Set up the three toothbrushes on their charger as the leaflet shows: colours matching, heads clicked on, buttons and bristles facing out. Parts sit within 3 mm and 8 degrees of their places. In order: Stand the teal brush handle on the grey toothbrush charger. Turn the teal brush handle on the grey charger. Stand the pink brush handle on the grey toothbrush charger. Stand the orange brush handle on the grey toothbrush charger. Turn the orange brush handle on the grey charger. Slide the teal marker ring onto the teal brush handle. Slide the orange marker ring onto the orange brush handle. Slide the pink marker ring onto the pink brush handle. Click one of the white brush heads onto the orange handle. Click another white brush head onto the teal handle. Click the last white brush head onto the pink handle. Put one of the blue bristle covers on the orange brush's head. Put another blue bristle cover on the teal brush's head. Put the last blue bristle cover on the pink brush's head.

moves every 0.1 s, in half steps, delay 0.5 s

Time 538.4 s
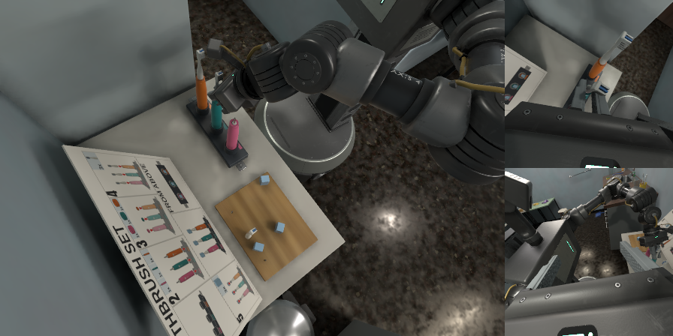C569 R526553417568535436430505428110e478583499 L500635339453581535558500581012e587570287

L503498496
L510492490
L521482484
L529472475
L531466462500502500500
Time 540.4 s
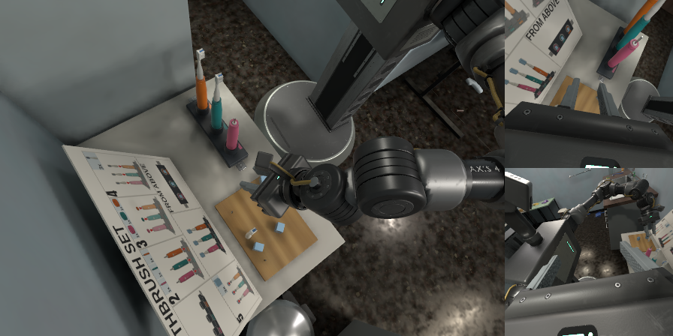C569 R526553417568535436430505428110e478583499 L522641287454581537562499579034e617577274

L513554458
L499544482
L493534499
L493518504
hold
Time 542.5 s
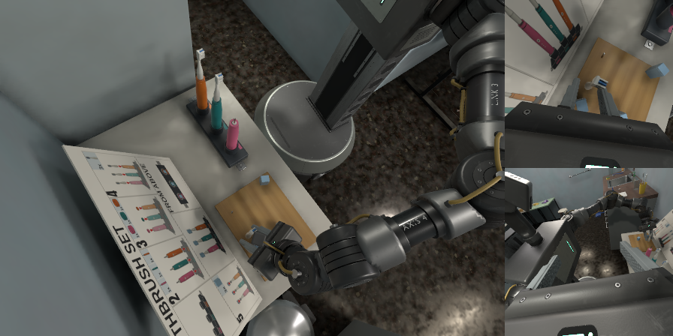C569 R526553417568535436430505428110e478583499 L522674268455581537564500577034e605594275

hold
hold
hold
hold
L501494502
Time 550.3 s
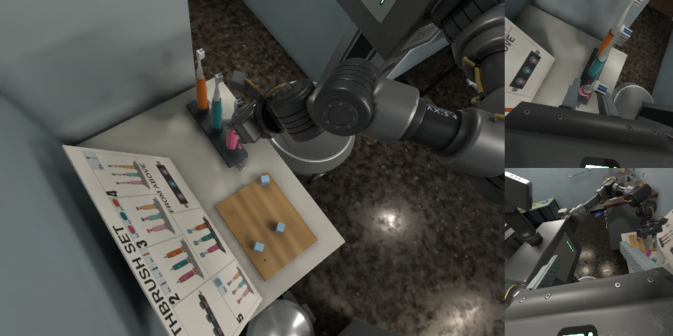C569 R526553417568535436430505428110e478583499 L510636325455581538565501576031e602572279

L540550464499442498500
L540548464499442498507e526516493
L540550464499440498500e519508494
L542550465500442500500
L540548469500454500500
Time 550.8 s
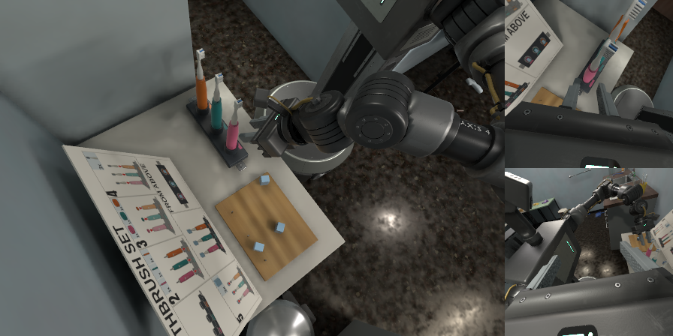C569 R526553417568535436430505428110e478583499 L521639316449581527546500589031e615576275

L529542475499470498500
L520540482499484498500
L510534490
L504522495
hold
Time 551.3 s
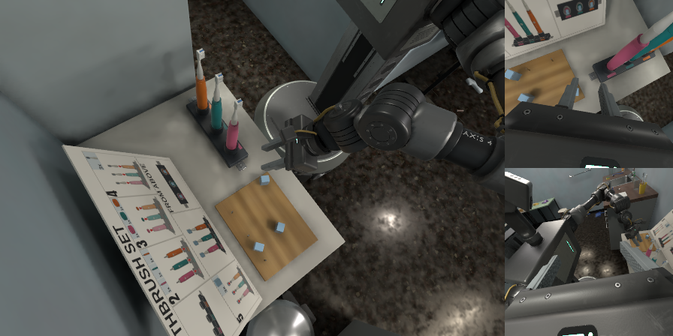C569 R526553417568535436430505428110e478583499 L532653306443582497494500600038e620581273

hold
hold
hold
hold
L495516498500502500500
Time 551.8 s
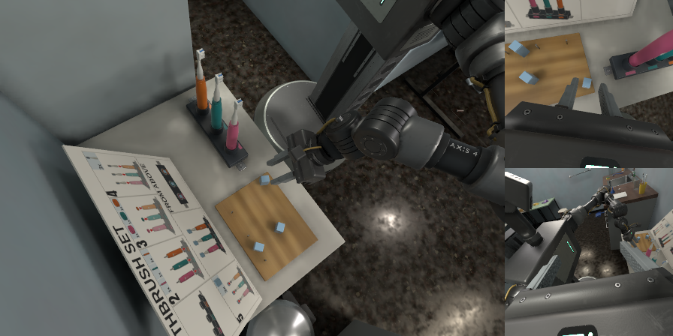C569 R526553417568535436430505428110e478583499 L536661302444582490483500599038e621585272

L490534499
L487542498500502500500
L487542498500502500500
L490538499
L493530499
L496516500
hold
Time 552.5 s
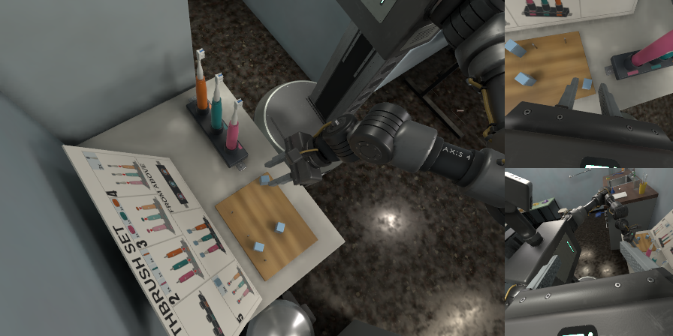C569 R526553417568535436430505428110e478583499 L534666302444582491484500599038e619589272

L500500500
L502500499500500500462
hold
hold
hold
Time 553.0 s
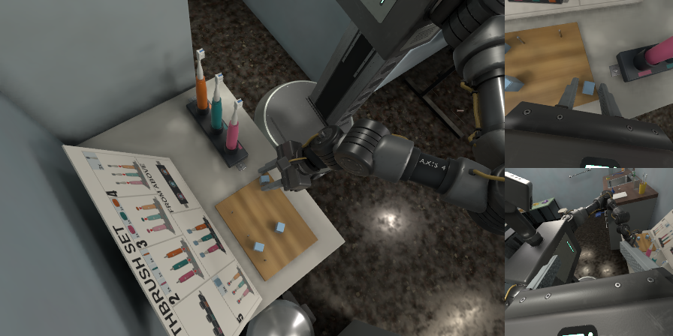C569 R526553417568535436430505428110e478583499 L532674302444582491485500599038e618593272

hold
hold
L501498502
L501484502e498482501
L500470500
L498462501
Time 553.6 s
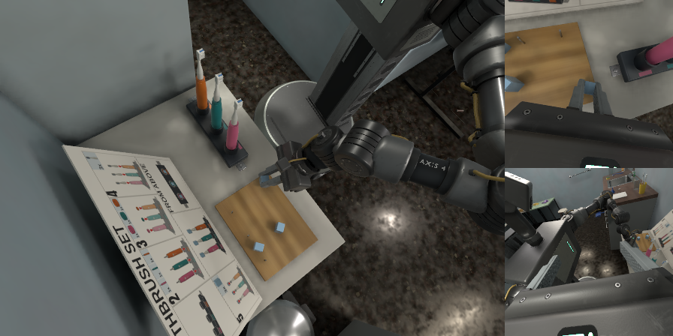C569 R526553417568535436430505428110e478583499 L532674302444582491485500599017e618593272

L500466500
L500480500
hold
hold
hold
L498488513500498500500
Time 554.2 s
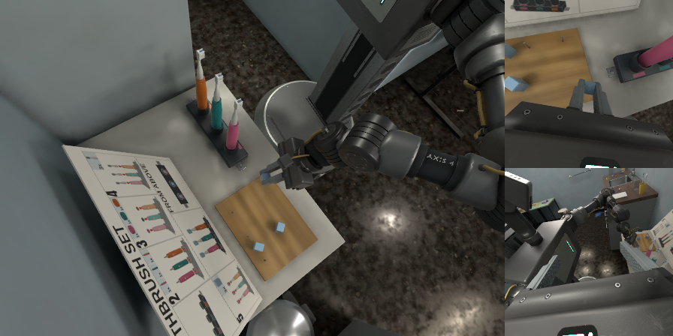C569 R526553417568535436430505428110e478583499 L532668302444582491485500599017e618589273

L494474526500496500500
L489456545500492500500
L484442562500488500500
L479436569499484498500e402422543
L476430573499484498500e396406560
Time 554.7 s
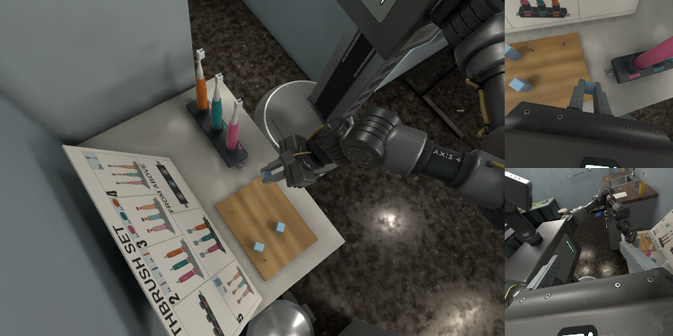C569 R526553417568535436430505428110e478583499 L532665303444582491485500599017e617587273

L474430572499482498500e401404573
L472430568499480498500e411404586
L469428568500480500500e426392601
L463428566500482500500e441398604
L461430565500482500500e456406607
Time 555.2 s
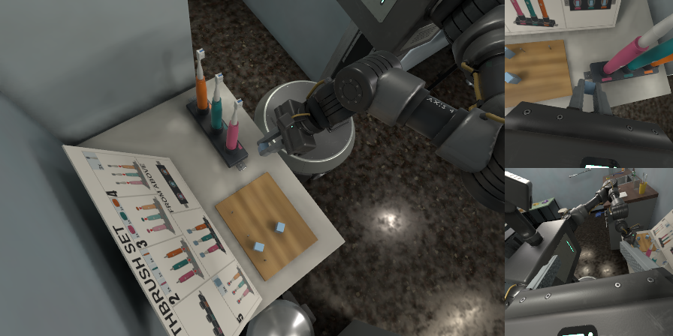C569 R526553417568535436430505428110e478583499 L527649319445582485474500596017e597570282

L460430563500482500500e470416606
L458430560500482500500e476434598
L456432557500484500500e481452586
L456438552500486500500e489452588
L456446545500490500500e495458581
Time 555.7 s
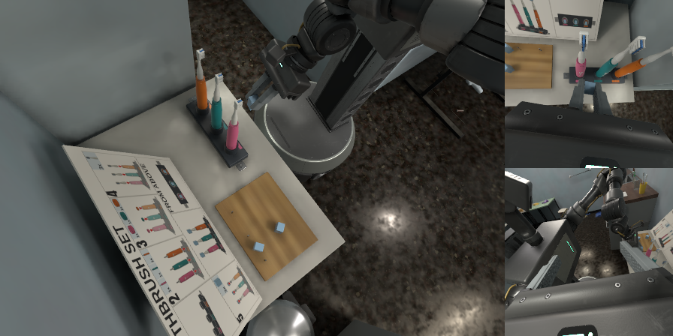C569 R526553417568535436430505428110e478583499 L518630337449582475457500590017e578543309

L460460536501494502500e491478558
L464478527501496502500
L466494517
L469506510
L482506505
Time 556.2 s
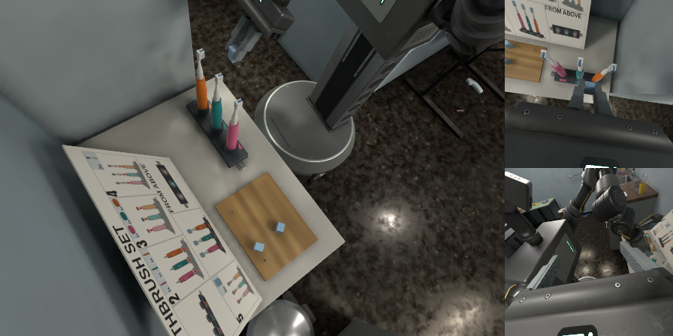C569 R526553417568535436430505428110e478583499 L507614351453582468445501583017e574530329

hold
hold
L502498499
hold
hold
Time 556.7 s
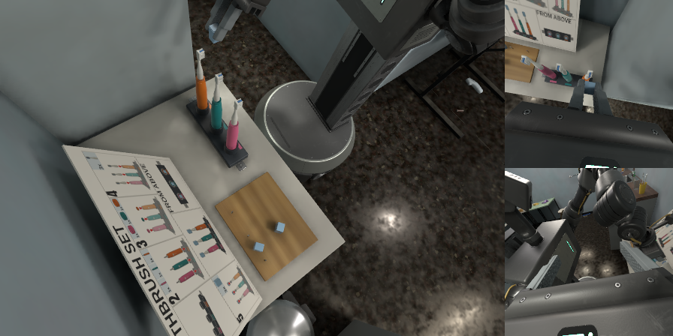C569 R526553417568535436430505428110e478583499 L498611357454582467443500582017e570529340

hold
hold
L489500492
L477502483500502500500
L470504478
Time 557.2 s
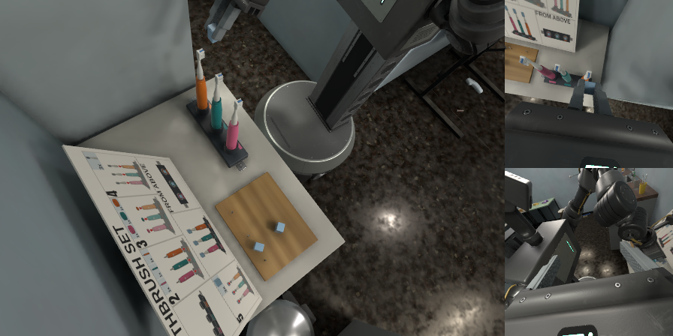C569 R526553417568535436430505428110e478583499 L498610357453582467443500582017e570529340

L471502477500502500500
L481506486
L492512493500502500500
L497516499
L500518500
L500520500
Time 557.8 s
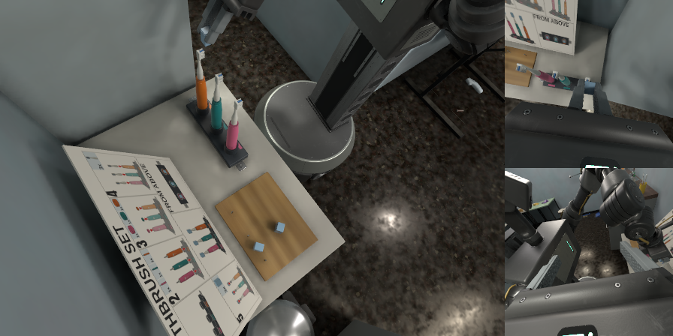C569 R526553417568535436430505428110e478583499 L493611354453582468443500583017e568532339

L500524500
L502526499
L502524499
L500520500
L500514500
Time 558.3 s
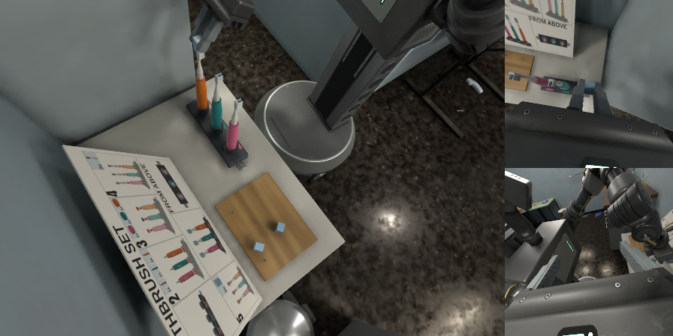C569 R526553417568535436430505428110e478583499 L491615352453582468444500583017e566534337

L500508500
hold
hold
hold
L500504500
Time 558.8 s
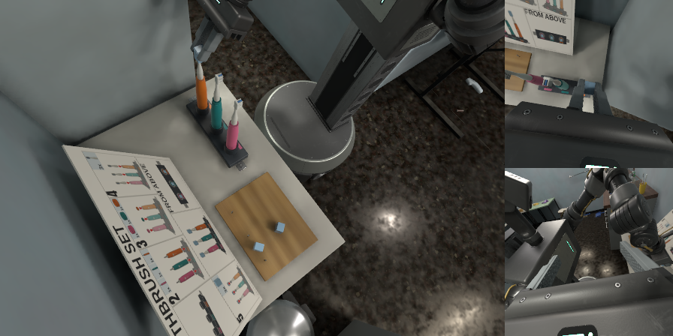C569 R526553417568535436430505428110e478583499 L491621352453582468444500583017e563537337

L500502500500500500519
hold
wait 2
L503496501
L513488507e511486508
L526482513
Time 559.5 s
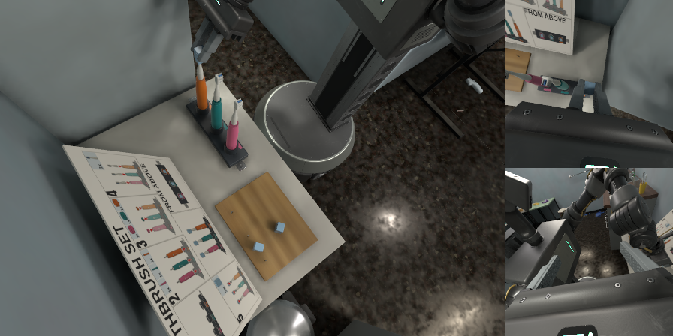C569 R526553417568535436430505428110e478583499 L491621352452582468444500583017e563538337

L541484512500498500500
L553492500500494500500
L563514477501490497500
L567530451501486497500
L566540434500482500500e517504456
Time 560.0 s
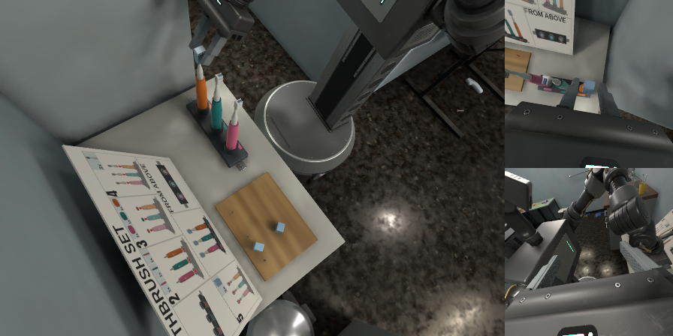C569 R526553417568535436430505428110e478583499 L492620353453582468444500583036e565535338

L561542425500480500500e514508456
L559542421500478500500e514516451
L557544421500478500500e514522451
L553544418499478498500e514524451
L550542417499478498500e515526448
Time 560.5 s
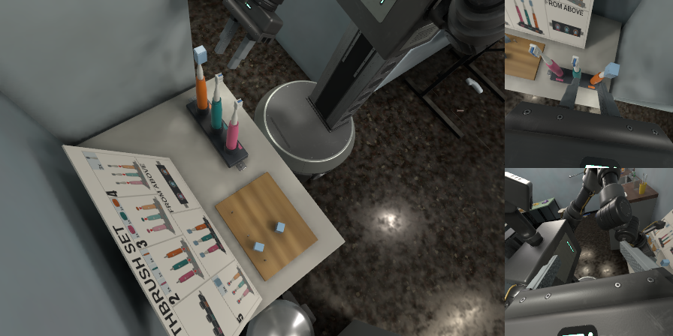C569 R526553417568535436430505428110e478583499 L506622349455582465439500579036e570533333

L549542416500478500500e518528446
L549542416500476500500
L549542416500476500500
L547540416500478500503
L544542414499478498500
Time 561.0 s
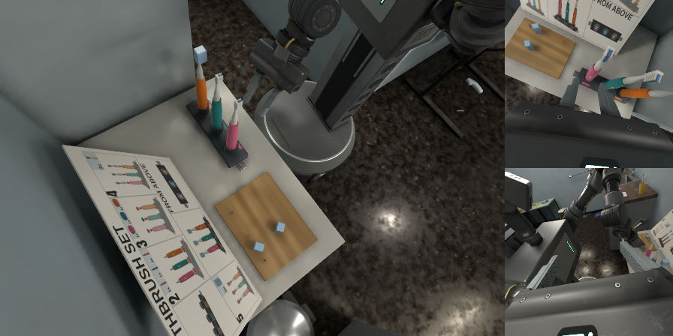C569 R526553417568535436430505428110e478583499 L524635325464582456423500563036e575539316

L538540412499480498500e533534452
L533540411500480500500
L529540413498482501500
L517534420498486501500
L503528435500490500500e529548461
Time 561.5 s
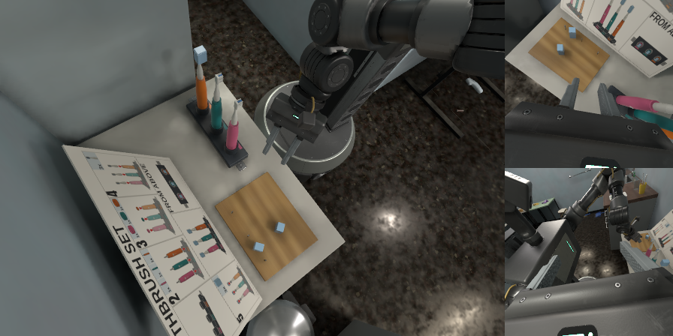C569 R526553417568535436430505428110e478583499 L537646302474582450411499545039e582549300

L496526456500494500500e519548469
L496526477e504530486
L497514490
L499504498
hold
